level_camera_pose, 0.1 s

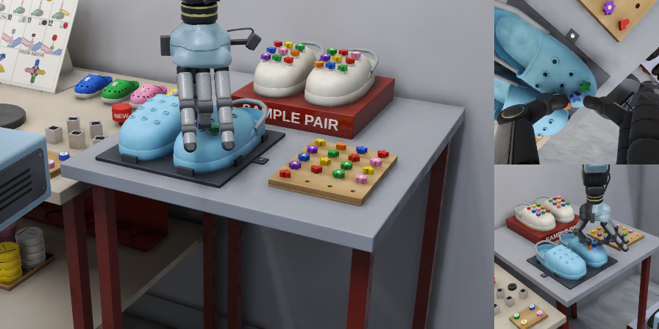R -73 457 1229, 1 100 0, 16 0 -99, 23, tips 0 -26 158, 30 115 165, 0 21 160, -30 117 163. Camera 1386, 1 40 92, 100 -1 0
R482614557501600500516500401023t500500500i500500500m500500500r500500500

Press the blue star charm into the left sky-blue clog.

R482613557501600500516499401024t500501500i500509492m500501500r500505496
